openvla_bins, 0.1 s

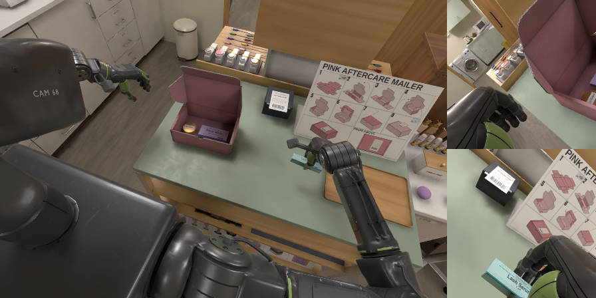R 277 40 714, -4 54 84, 37 -77 52, 21, tips 15 25 124, 21 62 126, 4 61 125, -12 60 122, -28 59 109. L -295 -197 766, 7 43 90, -66 69 -29, 42, tips 15 -19 124, 21 -76 125, 4 -75 125, -13 -75 122, -27 -78 110. Base. Camera 1580, 5 -55 -83

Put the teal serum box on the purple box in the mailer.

108 120 132 128 126 125 17 128 128 128 128 128 128 128 128 128 128 128 128 128 128 128 128 128 128 128 128 128 111 128 128 128 128 128 128 128 128 128 128 128 128 128 128 128 128 128 128
